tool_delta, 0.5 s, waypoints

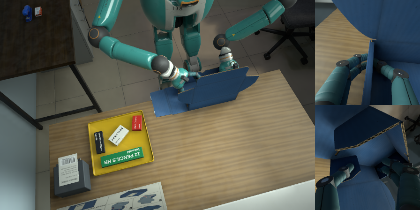R 115 928 585, 64 77 -2, 42 -33 85, 65, tips 0 -41 146, 12 41 147, -12 41 147. L 304 959 585, 28 60 -75, -95 5 -31, 3, tips 0 17 143, 12 -3 145, -12 -3 146. Base. Camera 1774, -5 88 48, 100 6 0

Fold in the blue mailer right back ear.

R523483476500500500499t500501499i500501500m500500500 L492499505501504500497t500478490i500517491m500520489 B500500500
